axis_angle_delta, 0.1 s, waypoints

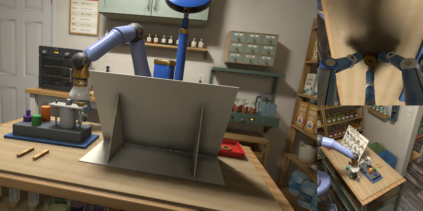R 471 -69 38, 0 0 -100, 100 -8 0, 37, tips 0 -26 146, 23 13 146, -23 13 147. Base. Camera 1144 658 313, -87 -45 -18, -47 88 11

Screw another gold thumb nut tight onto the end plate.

position: 0.0 0.0 -1.2; rotation: -0.10 -0.13 -0.99 0.4; gripper: 3.7; thumb: 0.0 0.0 0.0; index: 0.0 0.0 0.0; middle: 0.0 -0.1 0.0
base: 0.0 0.0 0.0
